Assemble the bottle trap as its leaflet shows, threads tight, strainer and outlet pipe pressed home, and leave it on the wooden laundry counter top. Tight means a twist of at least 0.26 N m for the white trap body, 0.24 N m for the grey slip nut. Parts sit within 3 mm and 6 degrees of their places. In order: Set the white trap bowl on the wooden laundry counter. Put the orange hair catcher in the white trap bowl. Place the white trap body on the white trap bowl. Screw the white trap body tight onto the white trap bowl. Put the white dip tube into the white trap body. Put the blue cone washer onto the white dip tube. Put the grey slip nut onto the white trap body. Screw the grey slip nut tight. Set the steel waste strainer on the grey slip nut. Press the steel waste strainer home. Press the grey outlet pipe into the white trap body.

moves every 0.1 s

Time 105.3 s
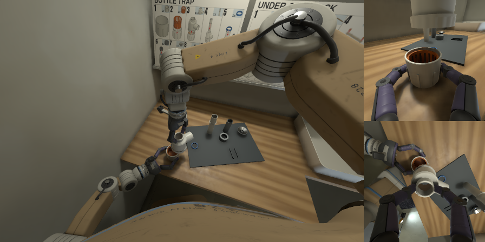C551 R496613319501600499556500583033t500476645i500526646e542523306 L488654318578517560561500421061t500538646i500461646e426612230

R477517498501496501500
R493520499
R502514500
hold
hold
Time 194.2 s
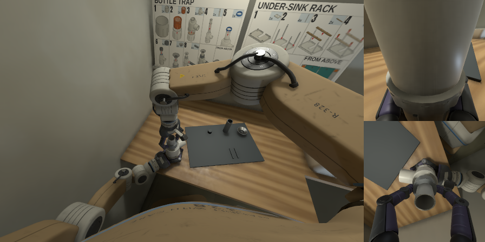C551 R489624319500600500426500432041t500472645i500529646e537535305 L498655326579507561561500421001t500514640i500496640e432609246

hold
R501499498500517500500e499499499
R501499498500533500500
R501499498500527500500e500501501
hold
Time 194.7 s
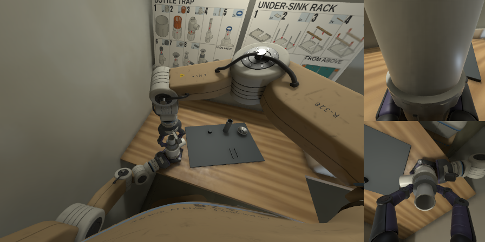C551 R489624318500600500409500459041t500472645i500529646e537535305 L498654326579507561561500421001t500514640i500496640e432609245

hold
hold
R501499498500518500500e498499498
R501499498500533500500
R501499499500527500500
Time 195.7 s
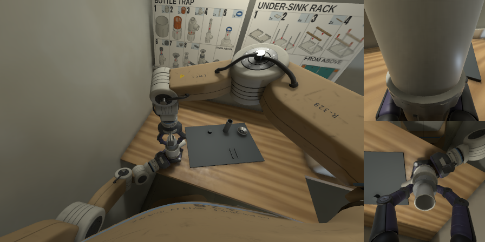C551 R489624318500600500400500495041t500472645i500529646e537535305 L498655326579507561561500421001t500514640i500496640e432609246

R501499498500532500500
R501499498500527500500
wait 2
R501499499
hold
Rt500524492i500463485
Rt500508498i500486497
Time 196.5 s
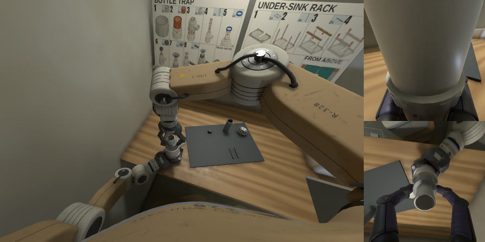C551 R489624318500600500403500524041t500472645i500529646e537535305 L498655326579507561561500421001t500514640i500496640e432609246

R501498498t500499500i500501500e499495500
Rt500497500i500503500e499495500
Rt500496500i500504500
Rt500493500i500505500
Ri500505500
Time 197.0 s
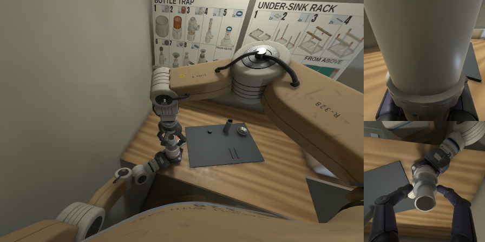C551 R489624318500600500403500524052t500466645i500534646e537534305 L498655326579507561561500421001t500514640i500496640e432609246

Ri500503500
hold
hold
R501498499500497500500t500500501
R501498499500478500500
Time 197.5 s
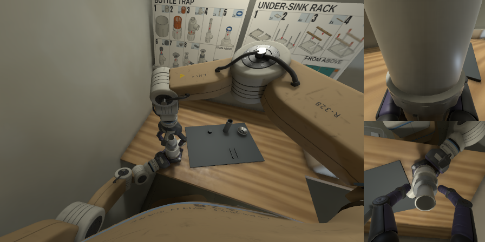C551 R489624318500600500402500522058t500462646i500537646e537534305 L498655326579507560561500420001t500514640i500496640e432609246

R501498499500457500500
R502498499500445500500
R501498499500444500500e496486496
R501499499500443500500
R501499499500443500500
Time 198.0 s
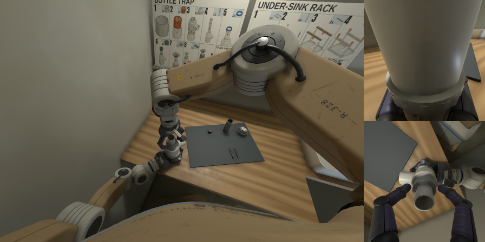C551 R489624318500600500421500439058t500463646i500537646e535528303 L498655326579507560561500420001t500514640i500496640e432609246

R501498499500443501500e499497499
R502498499500444501500e501502501
R502499499500443500500e501502501
R501499499500443500500e500500500
R500498499500443500500e500500500
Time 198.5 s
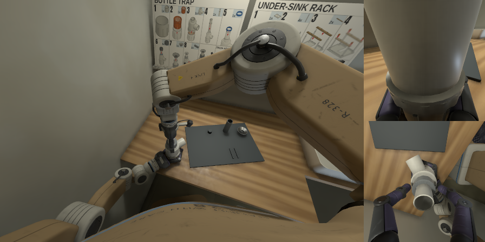C551 R489624318500600500519499402058t500463646i500537646e535527303 L498655326579507560561500420001t500514640i500496640e432609246

R501498499500443500500e500501500
R501498498500443500500e500500500
R501498498500443501500e500500500
R501498499500442501500e500500500
R501499500500442500500e501502501
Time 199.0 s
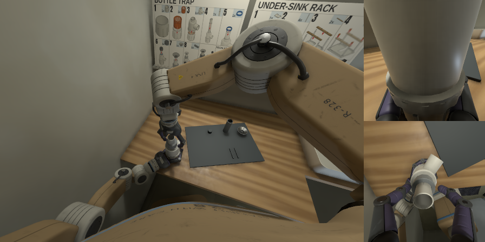C551 R489623318500600499594500465058t500463646i500537646e535526303 L498655326579507560561500420001t500514640i500496640e432609246

R501499499501443500500e499502500
R501499498500444500500e500500500
R501498499500444500500e500500500
R501498499500447501500e500500500
R501499499500465501500
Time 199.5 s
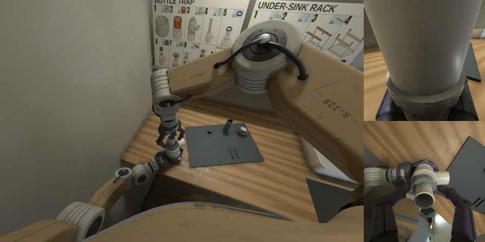C551 R489623318500600500583500556058t500463646i500537646e535527303 L498655326579507560561500420001t500514640i500496640e432609246

hold
R501499499500498500500
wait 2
R501499500t500506500i500494501
R500500500t500512500i500488501
R499500500i500488500e499507501
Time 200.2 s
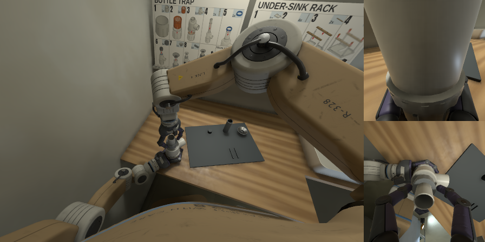C551 R489623318500600500580500560052t500466646i500535647e535526303 L498655326579507560561500420001t500514640i500496640e432609246

Rt500507498i500489497e499508501
R501500500t500518494i500473490
R501500499500502500500t500529488i500458480
R501499499500514500500t500530487i500457479e500507501
R501499499501527500500t500533486i500455478
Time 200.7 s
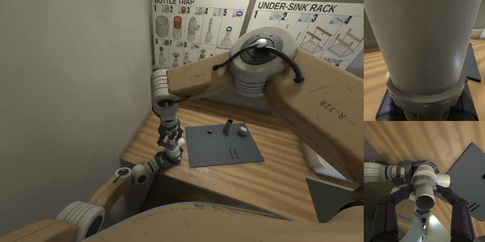C551 R488624319500600499584500555041t500472645i500529646e535529304 L498655326580507560560499420001t500514640i500496640e432609246

R501499499501534500500i500454477
R501499499500533500500
R501499499500522500500
hold
hold
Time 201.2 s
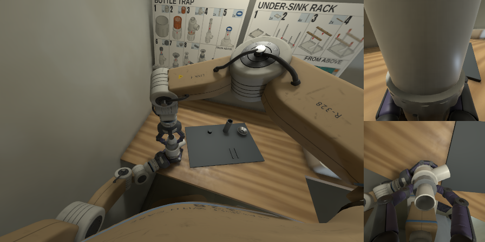C551 R488624319500600500599500515041t500472645i500529646e536532305 L498655326580507560560500420001t500514640i500496640e432609246

R501499499500500500500
R501499499500503500500
R501499499500518500500
R501499499500532500500
R501499499500527500500
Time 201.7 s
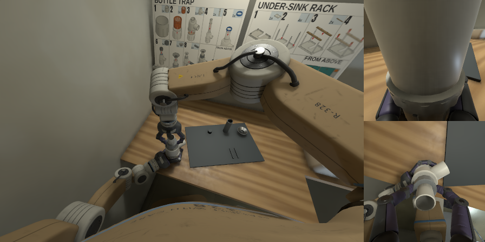C551 R488624319500600500600500492041t500472645i500529646e536534305 L498655326580507560560500420001t500514640i500496640e432609246

hold
hold
hold
R501499499500518500500e499499500
R501499499500534500500
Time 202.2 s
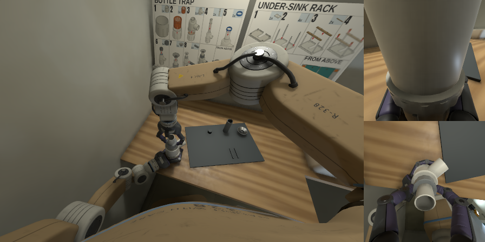C551 R488624319500600500597500475041t500472645i500529646e536534305 L498655326580507560560500420001t500514640i500496640e432609247

R501499499500528500500
R501499499500512500500
hold
hold
Rt500525491i500464485
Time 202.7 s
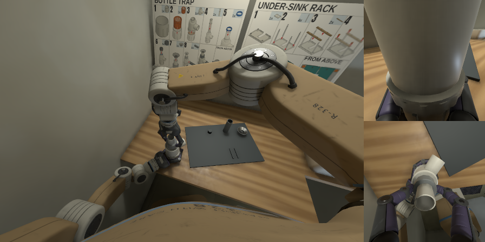C551 R488624319500600499588500452041t500472645i500529646e536535305 L498655326580506559559500419002t500514640i500496641e431608247

Rt500509498i500487497
Rt500499500i500501500
Rt500497500i500503500
Rt500495500i500504500
Rt500487500i500512500
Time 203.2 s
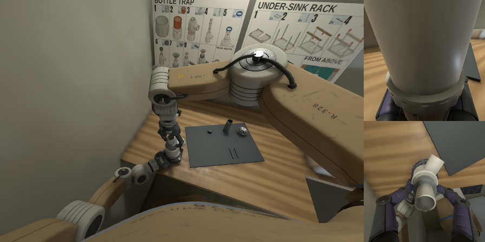C551 R488624319500600500587500451048t500468646i500533646e536535305 L498655326580506560560500420001t500514640i500496641e431609247

R501498499
Rt500493500i500507500
Ri500501500
hold
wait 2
R501496499
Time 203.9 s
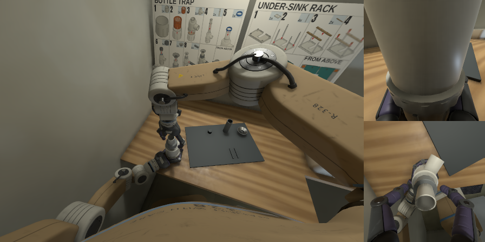C551 R488624319500600499587500451068t500458646i500542647e536535305 L498655326579507560561500420001t500514640i500496641e432609246

R501486499e500488499
R502473499e502475498
R503460499501499500500e503462495
R506453500502499500500e506459494
R521458505502499499500
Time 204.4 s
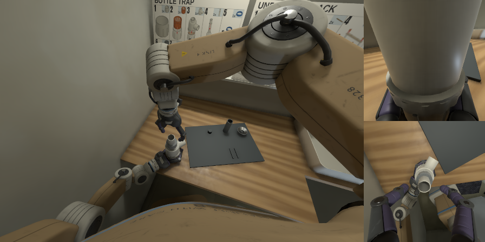C551 R490607319500600502588501452068t500458646i500542647e538521303 L498655326579507560561500420001t500514640i500496641e432609246

R536472510502498499500e530473504
R549489515502498499500e538480507
R555502517503498498500e542490509
R556509517504497498500
R555510517506496497500
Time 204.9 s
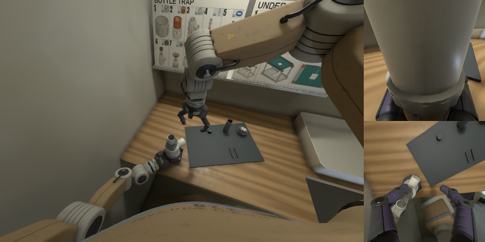C551 R515605328502600508590501456068t500458646i500542647e557513307 L498655326579507560561500420001t500514640i500496641e431609246

R555511517507496497500
R554511517507496497500
R555511517508495497500
R555510517509495496500
R554510516509495496500
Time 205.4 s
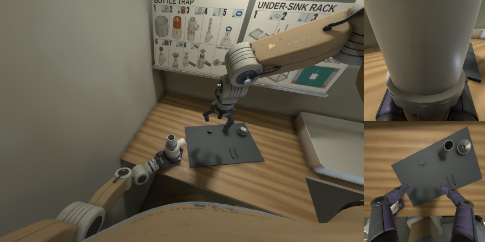C551 R542612338506597522593502463068t500458646i500542647e579514308 L498655326579507560561500420001t500514640i500496641e431609246

R554510516509495496500e544514495
R555511517510494496500e549519492
R555511517510494496500e549524489
R555510517509495497500e548523484
R554511517508496497500e545524481
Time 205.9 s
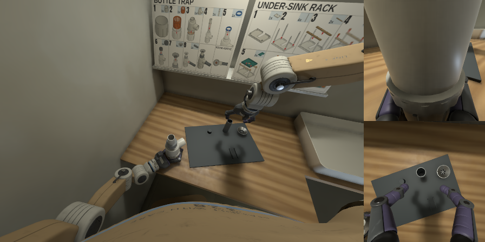C551 R567617347508593536596502472068t500458646i500542647e603523303 L498655326579507560561500420001t500514640i500496641e431609246

R553513516508496497500e542525478
R549516516507496497500e537528477
R540526512506497498500
R529536509505497498500
R514542504505498498500
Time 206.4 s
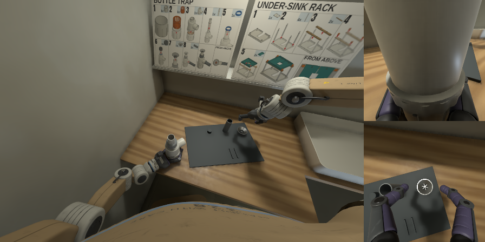C551 R590629354510588546598500478068t500458646i500542647e619536293 L497655326579507560561500420001t500514640i500496641e431609246

R505544501504498499500e500533499
R499537499504498500500
R498528498503499500500
R497515498
R497505499
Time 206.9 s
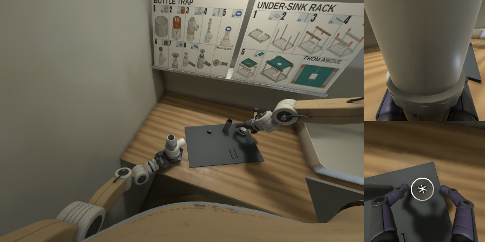C551 R592647355510586550598500480068t500458646i500542647e618548294 L497655326579507560561500420001t500514640i500496641e431609246

hold
hold
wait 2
R497498499
R496497499
R496497499
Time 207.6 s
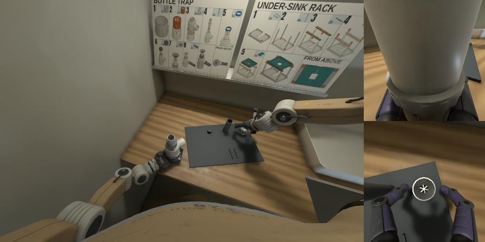C551 R591647355510586550598500480068t500458646i500542647e618548294 L497655326579507560561500420001t500514640i500496641e431609247

hold
hold
hold
R499505499
R498511499
R498513499
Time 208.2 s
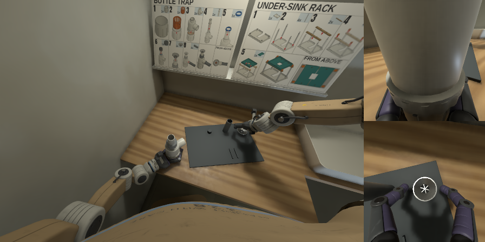C551 R591649355510586550598500480068t500458646i500542647e617550295 L497655326579507560561500420001t500514640i500496641e431609247

R500511499
R499506499
hold
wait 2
R500498499
hold
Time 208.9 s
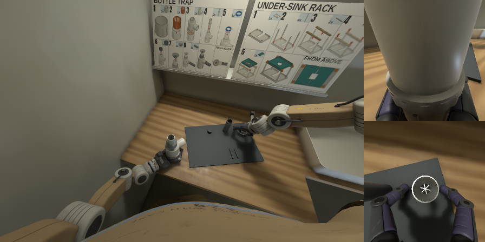C551 R591653355510586550598500480068t500458646i500542647e616552295 L497655326579507560561500420001t500514640i500496641e431609246

Rt500505500i500495500
hold
Rt500505500i500495500
Rt500505500i500495500
Rt500501500i500499500
Rt500502500i500496500
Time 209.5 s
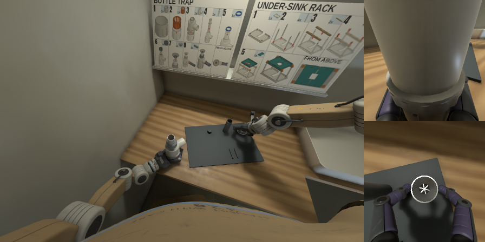C551 R591653355510586550598500480056t500464646i500537647e616552295 L497655326579507560561500420001t500514640i500496641e431609246

R499492499500498500500
R499481499500496500500t500503500i500495500
R499467499500494500500
R499456499500492500500
R496449497500491500500
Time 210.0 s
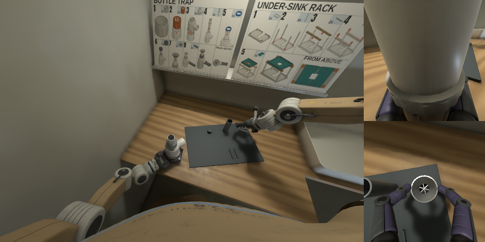C551 R591641355506586551599500488055t500464646i500536647e621545291 L497655326579507560561500420001t500514640i500496641e431609246

R491448494500490500500
R480453490500488500500
R467463485500486499500e499481500
R457473481500485499500
R451481478500483500500
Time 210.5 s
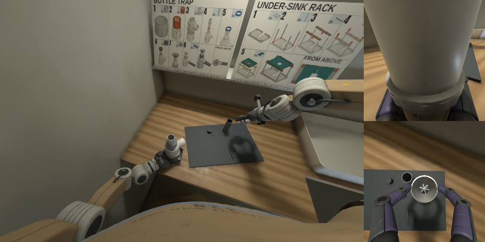C551 R581622351496586552600500508055t500464646i500536647e624535288 L497655326579507560561500420001t500514640i500496641e431609247

R449486476499482500500
R449488476499481500500
R448488476499480500500
R449488476500480500500e479491518
R449488477500480500500e475489519
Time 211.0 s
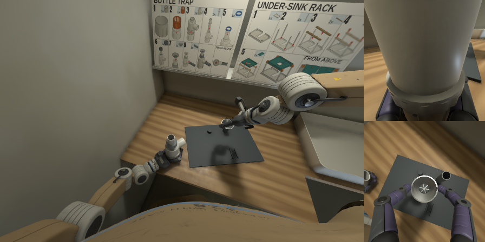C551 R555616339480586547592500539055t500464646i500536647e616532296 L497655326579507560561500420001t500514640i500496641e431609247

R449488477500481500500e473491519
R448488476499482500500e470491519
R449488476499484501500e465491519
R448488476500485500500e459489519
R448488476500487500500e455488517
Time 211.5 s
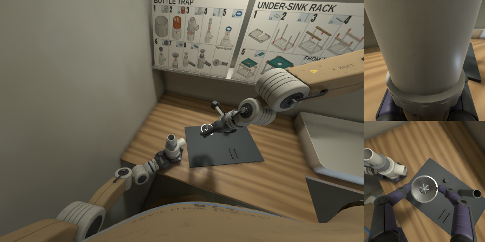C551 R526610326466586538573499568055t500464646i500536647e599526306 L498655326579507560561500420001t500514640i500496641e431609246

R449488477500489500500e454488514
R450488477500490501500e453488510
R458490480500491501500e461492506
R468492484500493500500
R481494490500495500500
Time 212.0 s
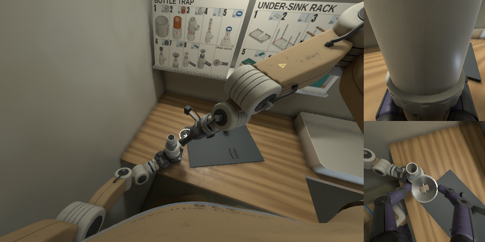C551 R504605316460586532561499579055t500464646i500536647e577520310 L498655326579507560561500420001t500514640i500496641e432609246

R491496495
R498498498
hold
hold
hold
hold
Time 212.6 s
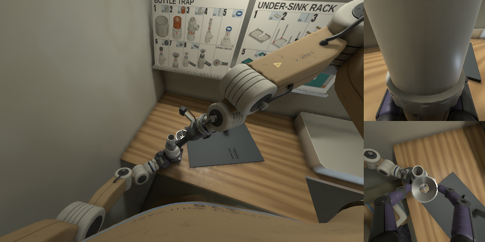C551 R501605315459586531559500581055t500464646i500536647e575520310 L498655326579507560561500420001t500514640i500496641e431609246

R502499499
hold
hold
hold
R490499501498500499500
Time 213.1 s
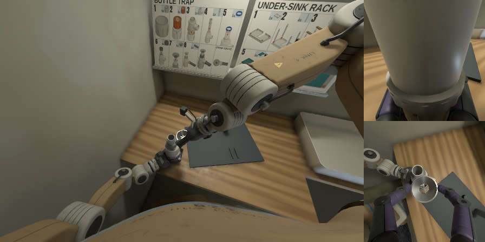C551 R502605315459586531559500581055t500464646i500536647e575520310 L498655326579507560561500420001t500514640i500496641e431609246

R481499504497500498500
R474499506496500497500
R474499506497500498500
R478501504497500498500
R485503503
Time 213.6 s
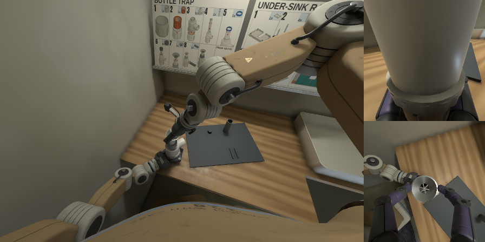C551 R490606318463590525559502580055t500464646i500536647e565521311 L498655326579507560561500420001t500514640i500496641e432609246

R492505501
R498506500
R501506499
R501506499
hold
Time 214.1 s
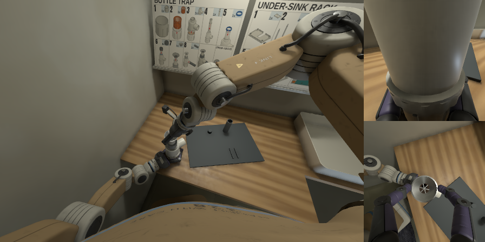C551 R489609318463590525559502580055t500464646i500536647e562523311 L498655326579507560561500420001t500514640i500496641e431609246

hold
hold
hold
R501499499t500501500i500499500
Rt500499500i500501500
